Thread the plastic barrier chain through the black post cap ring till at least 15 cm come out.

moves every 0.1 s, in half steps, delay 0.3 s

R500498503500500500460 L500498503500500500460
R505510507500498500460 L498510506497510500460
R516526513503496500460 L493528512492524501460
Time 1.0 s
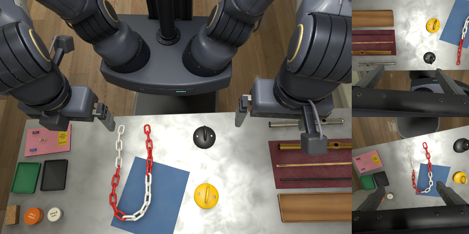C567 R445621298500600500600500490110e411567368 L539619294500600500400500510110e558566370

R526544521506494499500 L486548520487538503500
R534556525506494499460 L484562523483548505460
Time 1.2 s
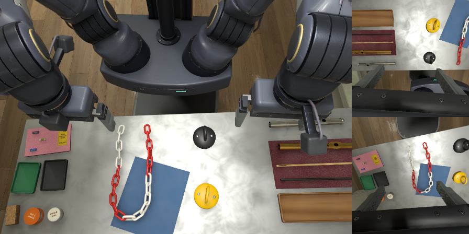C567 R445621298500600500600500490110e411567368 L539619294500600500401500510110e558566370

R539568529507492501460 L480570525481556508460
R539570529508490499466 L480570525481558511466
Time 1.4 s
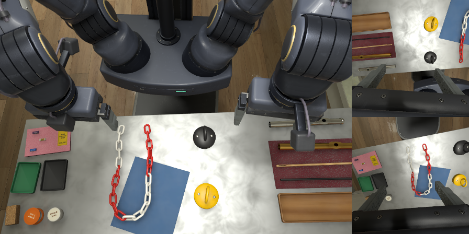C567 R447624299500600502600500492097e411567368 L538622296499600497402500520098e559566372

R536574529508490499500 L481572523483558512500
R534576528508490499500 L481572523484558513500
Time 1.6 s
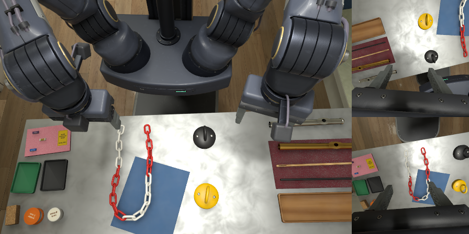C567 R451631302500600504600500494069e411567367 L536630298496600491408500538069e560565377

R533576526508490499500 L481570523486558514500
R532578524508490499500 L481572523486560517500
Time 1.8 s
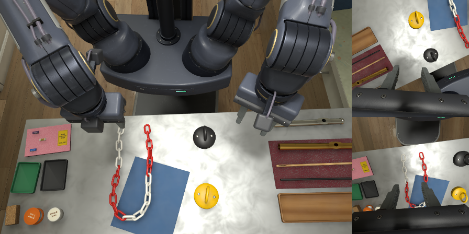C567 R454637304500600506600501497047e412567365 L534635300492599487415500552047e561566382

R530578524507490501500 L482570522489558517500
R526578521507490501500 L484570520491558518500
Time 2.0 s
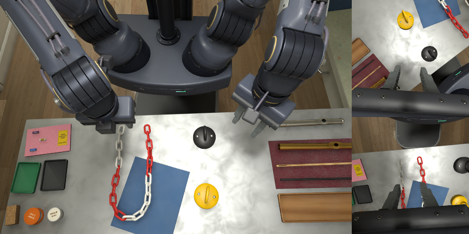C567 R458647307499599510600500502042e413568363 L532645302482597484431500572042e562566384

R525576520508490499500 L484568520492558519500
R520572516508490499500 L486566520493556518500
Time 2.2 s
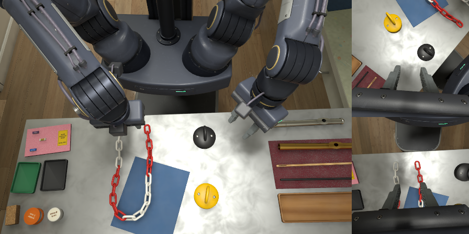C567 R462655309499599513600500505042e415569359 L530652304473595484448499585042e562566385

R514560514506492499500 L489556517495548516500
R510548510504494501500 L492546517497540513500
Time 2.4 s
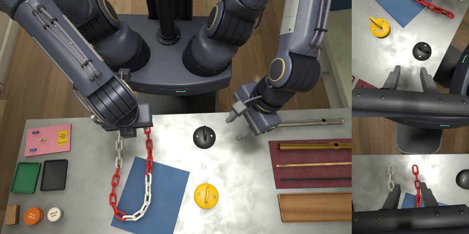C567 R464663311498599516600501509042e417570355 L528660306464593488466499594042e561566381

R507528508 L496528512498526509500
R502512507
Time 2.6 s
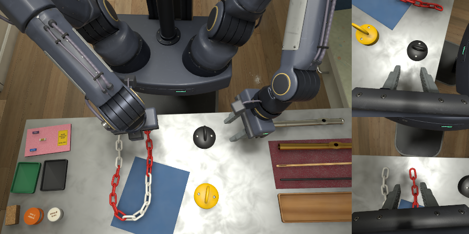C567 R466671313498598519599500512042e419573350 L527667308457590494485499599042e560566375

R499500504
hold
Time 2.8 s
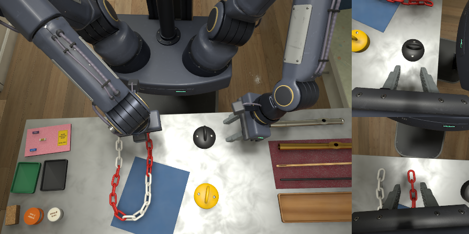C567 R467675314497598520599500514042e421574347 L526671309452588499497500600042e560566369

hold
hold
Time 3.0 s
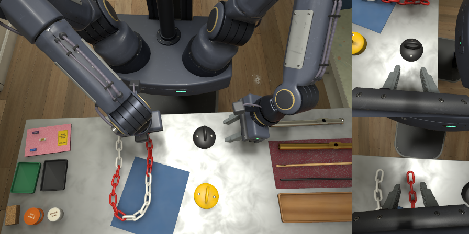C567 R468676314497598520599500514042e422575346 L526672310451587500500500600042e560567367

hold
R499498502 L497498503
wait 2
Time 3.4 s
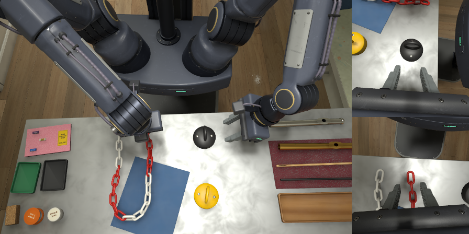C567 R468676314497598520599500514042e422575346 L526672310451587500500500600042e560567367

R499502502500498500500
R500522503500496500500
R500542503500494500500
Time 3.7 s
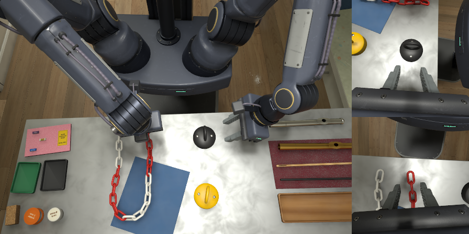C567 R468676314497598520599500514042e422575346 L526671310451587500500500600042e560567367

R500546503
R502534501500496500500
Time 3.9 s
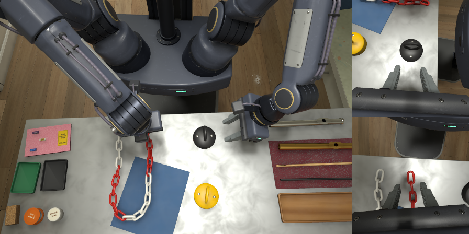C567 R468676314497598520599500515042e422575346 L526671310451587500500500600042e560567367

R500518503
hold
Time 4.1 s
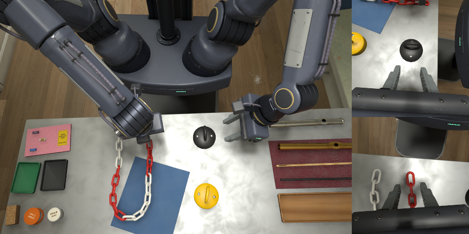C567 R468681314496598520599500517042e423576344 L526671310451587500500500600042e560567367

hold
R499498502498500499460
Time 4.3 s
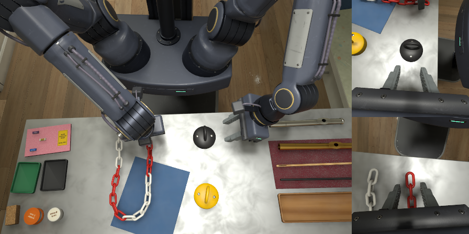C567 R468684314496598521598500518042e424578342 L526671310451587500500500600042e560567367

R499500502498500499460
R499500502500500500460
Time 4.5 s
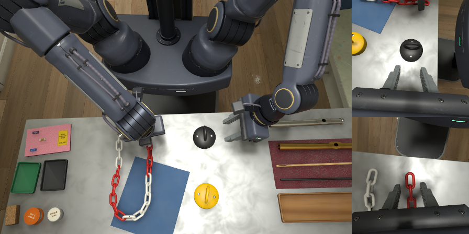C567 R468685314496598521598500518042e424578341 L526671310451587500500500600042e560567367

R502498501500500500462
R502498501
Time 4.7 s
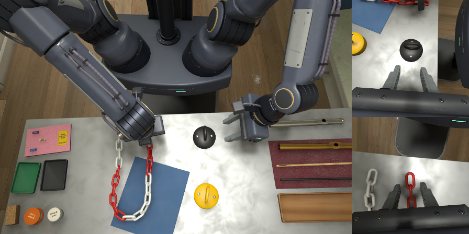C567 R468685314496598520598500518042e424578342 L526671310451587500500500600042e560567367

hold
hold
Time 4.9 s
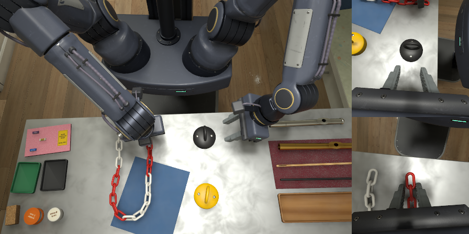C567 R468685314496598520598500518021e424578342 L526671310451587500500500600042e560567367

hold
hold
hold
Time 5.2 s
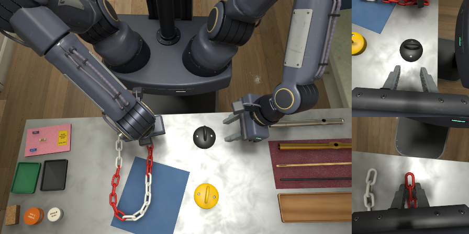C567 R468685314496598520598500518020e424578342 L526671310451587500500500600042e560567367

R502482501503516500500
R506466499504532501500
R511460496507548501500
R517464495508556499500
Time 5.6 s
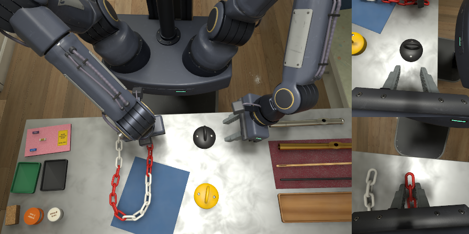C567 R468685314496598520598500518020e424578342 L526671310451587500500500600042e560567367

R521470494510558498500
R525474495510560498500
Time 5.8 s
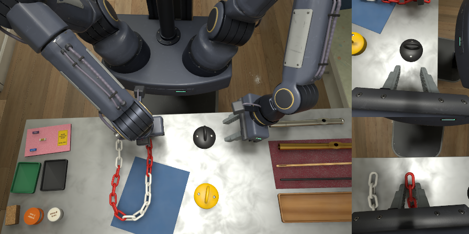C567 R469681314499597523600500504020e423577343 L526671310451587500500500600042e560567367

R531480494508560496500
R533486494508560496500
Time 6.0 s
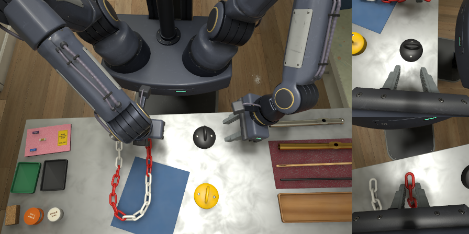C567 R471677313505597525598500483020e423576344 L526671310451587500500500600042e560567367

R535490495507560495500
R536494493508562493500
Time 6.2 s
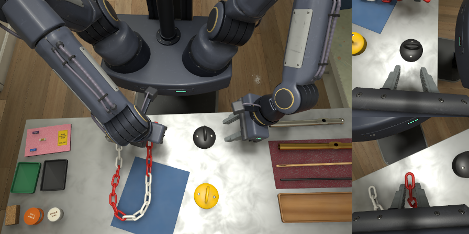C567 R474675312511596527592500462020e423575345 L526671310451587500500500600042e560567367

R535498495506560492500e496496505
R537500496503560493500e497496507
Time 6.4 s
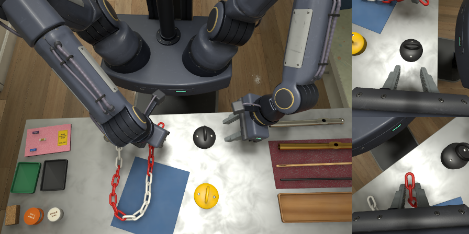C567 R477674312518595527582501443020e424575345 L526671310451587500500500600042e560567367

R538502497503560493500e501492511
R540504499503560493500
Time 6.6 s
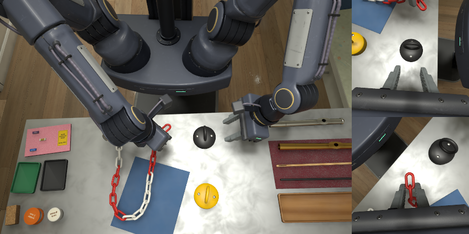C567 R481673311526593525568501426020e424574346 L526671310451587500500500600042e560567367

R538506497502558491500
R537506499500554490500
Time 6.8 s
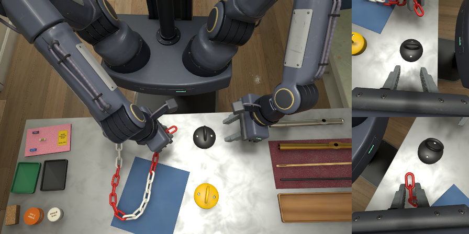C567 R485674310533593519550500414020e424574347 L526672310451587500500500600042e560567367

R537506502501546493500
R536506503499534494500
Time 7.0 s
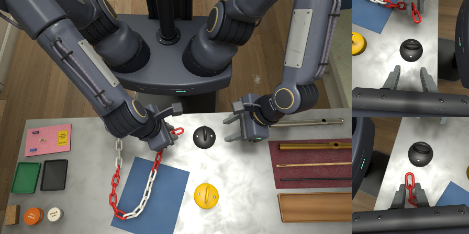C567 R489674310539591513531501405020e425573348 L526671310451587500500500600042e560567367

R523506503500520497500
R509502502
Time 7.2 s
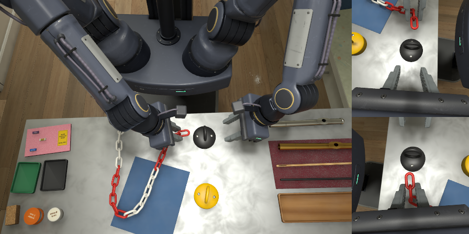C567 R493675309543590506513500401020e426572350 L526671310451587500500500600042e560567367

hold
hold
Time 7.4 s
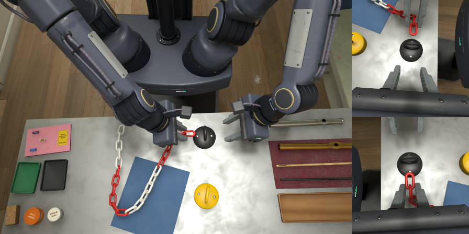C567 R497676310545589501501500400020e429571351 L526671310451587500500500600042e560567367

R519498502 L480508502
R534498502 L460518501
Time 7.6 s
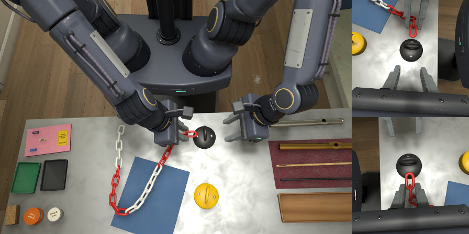C567 R497676310545589500500500400020e429571351 L526671310451587500500500600042e560567367

R539500503 L452522502
R532500502 L458516502
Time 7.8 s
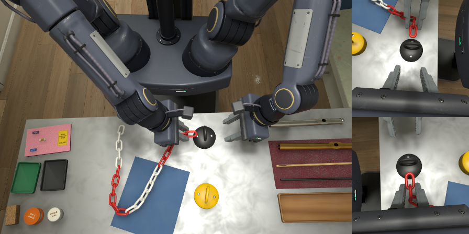C567 R498676310545589500500500400020e429571351 L526672310451587500500500600042e560567367

R527498501 L465510502
R522498502 L475504503
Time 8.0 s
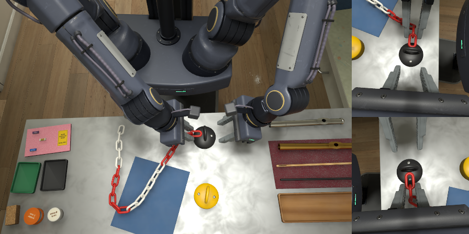C567 R502676310545589500500500400020e432572350 L521674310451587500500500600042e560567365

R513498503 L486502501
L493500502
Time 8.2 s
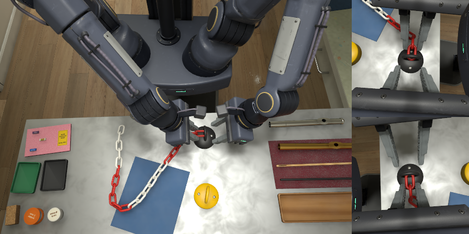C567 R505676310545589500500500400020e435572349 L517676310451587500500500600042e559567362

hold
L499498502500500500460
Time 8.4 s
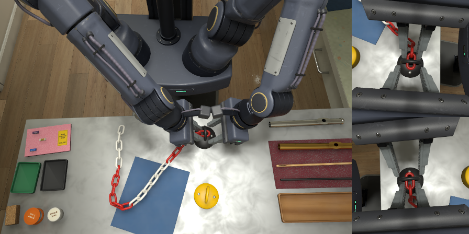C567 R507676310545589500500500400020e436572349 L515676310451587500500500600042e559567361

L499498502500500500460
L499498502498500499460
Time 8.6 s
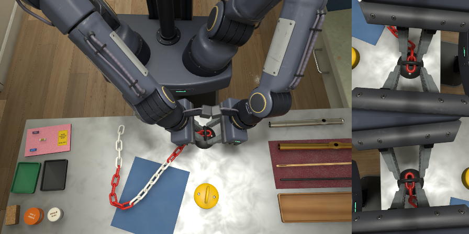C567 R508676310545589500500500400020e437572349 L514676310451587500500500600042e559568361

hold
L500498503500500500460
hold
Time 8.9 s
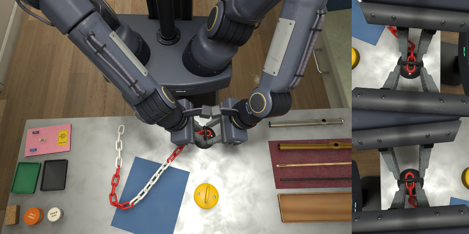C567 R508676310545589500500500400020e437572349 L514676310451587500500500600042e559568361

hold
hold
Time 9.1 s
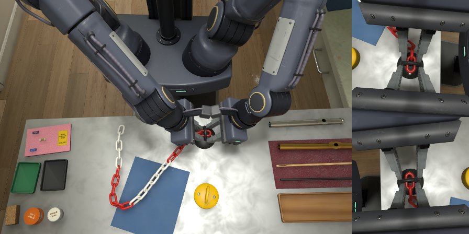C567 R508676310545589500500500400020e437572349 L514676310452588499500500600025e559567361

hold
hold
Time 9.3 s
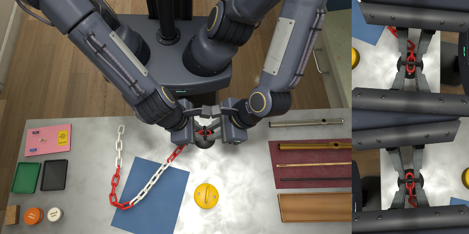C567 R508676310545589501500500400020e437572349 L514676310451587500500500600020e559567361

hold
hold
R499498502499500502511
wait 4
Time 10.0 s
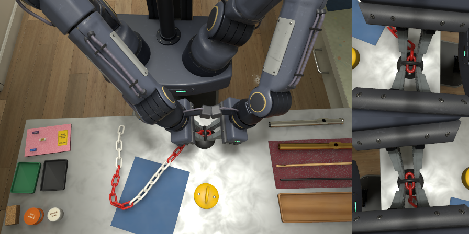C567 R508676310545589500500500400020e437572349 L515676310451587500500500600020e559567361

hold
R494490501498500499524 L510498500
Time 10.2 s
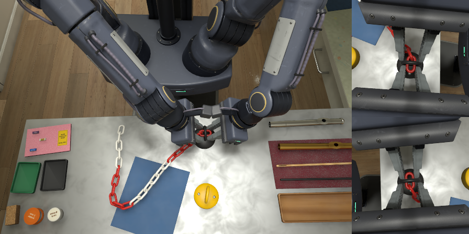C567 R508676310545589500500500400031e437572349 L515676310451587500500500600020e559567361

R489474501 L533498501
R483454502 L559500494
R479442504 L575500484501502498500
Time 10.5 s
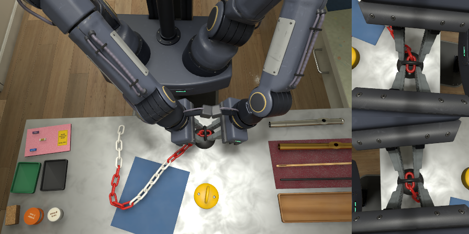C567 R508676310545590500500500400031e437572349 L515676310451587500500500600020e559567361

R476434501 L584502470
R476436501 L583504461
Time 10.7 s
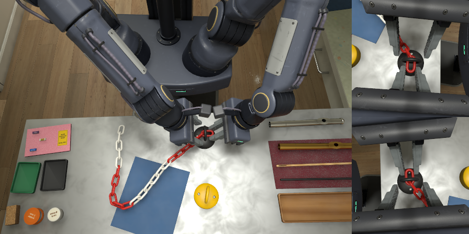C567 R507674310545589500500499400055e436571351 L517676310451587500500500600020e559568362

R480442502 L584508457
R485454503 L581512457
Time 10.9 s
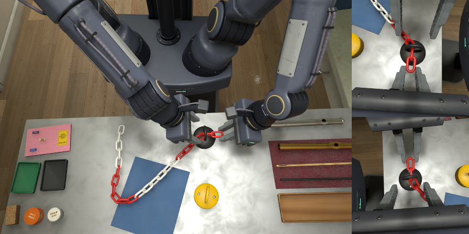C567 R505668310545589499500499400055e433569354 L525676308451587500500500600020e560568361

R490468502 L574518462
R493486502 L561526472
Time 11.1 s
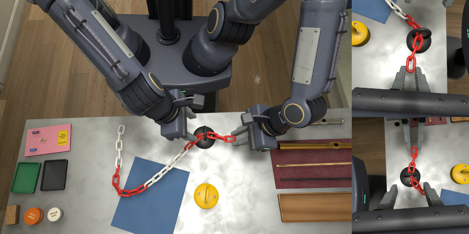C567 R502661310545589499500499400055e430567358 L534677304452588501501499600020e561569358

L544526481
L531522487
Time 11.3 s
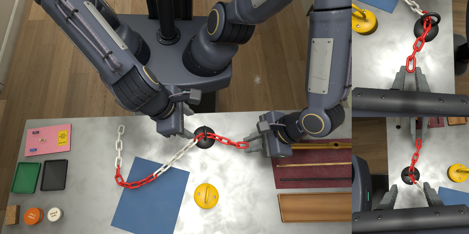C567 R501656310545589499500499400055e428566361 L542678299452588501501499600020e563571354

L519514492
hold
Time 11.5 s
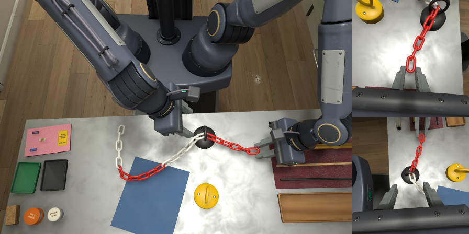C567 R500655310545589499500499400055e427566362 L549681296452588501501499600020e565574350

hold
hold
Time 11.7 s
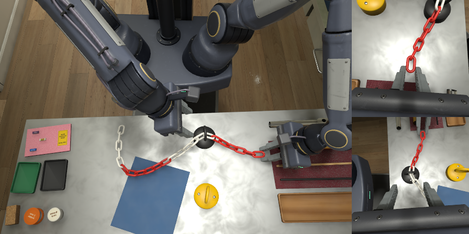C567 R500655310545589500500499400055e427566362 L553683294452588501501499600020e566576347

hold
hold
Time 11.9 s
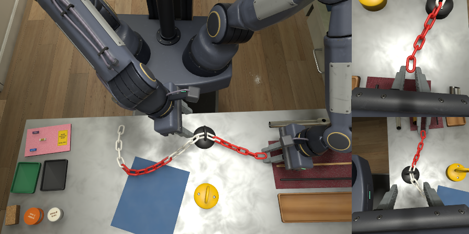C567 R500655310545589500500499400055e427566362 L554684294452588501501499600020e567577346

hold
hold
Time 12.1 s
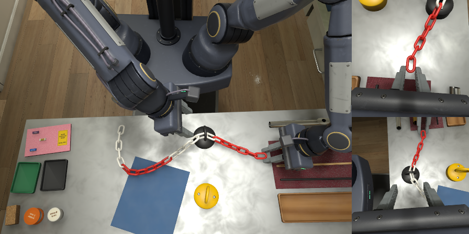C567 R500655310545589500500499400055e427566362 L554684294452588501500499600020e566577346

hold
L499498502500500500511
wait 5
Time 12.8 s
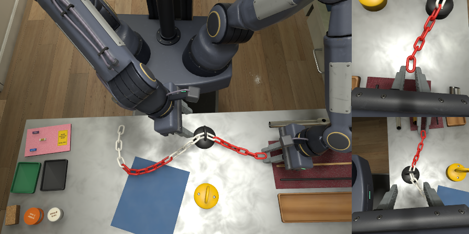C567 R500655310545589500500499400055e427566362 L554684294452588501501499600020e566577346

hold
L499482502
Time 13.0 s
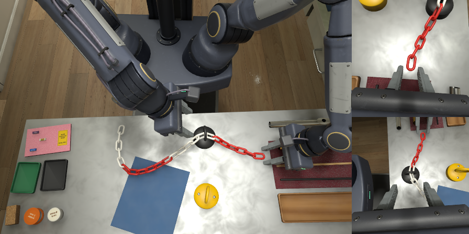C567 R500655310545589500500499400055e427566362 L554684294452588501500499600031e566577346

L499456502498500499524
L499432502
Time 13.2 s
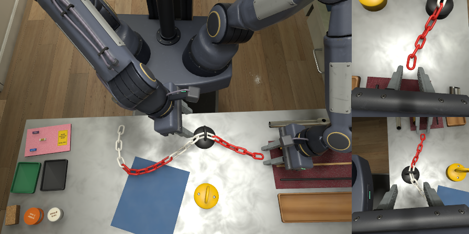C567 R500655310545589500500499400055e427566362 L554684294452588501500499600031e566577346

L499416504
L499422504
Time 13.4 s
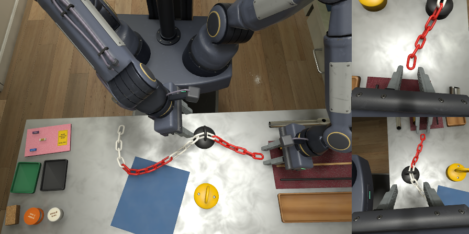C567 R500655310545589500500499400055e427566362 L554683294452588501500499600031e566576347

L499434502
L499458502
